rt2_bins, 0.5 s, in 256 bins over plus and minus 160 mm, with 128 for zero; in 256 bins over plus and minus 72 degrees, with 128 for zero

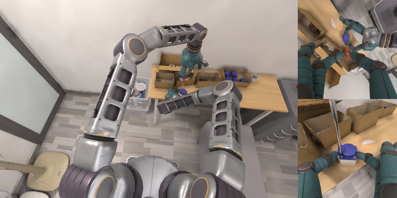R 804 -197 35, 73 -48 -50, -54 -84 3, 57, tips 0 -45 223, 37 134 229, 0 40 224, -37 125 232. L 804 -176 295, 0 -3 -100, -81 59 -2, 19, tips 0 25 231, 37 -124 233, 0 -21 233, -37 -124 232. Camera 45 7 1168, 51 6 -86, 12 -99 0

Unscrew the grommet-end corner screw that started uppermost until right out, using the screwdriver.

0 128 128 128 128 128 128 202 128 128 128 128 128 128 128 128 128 128 128 128 128 128 128 128 128 144 250 128 128 128 128 128 128 128 128 128 128 128 128
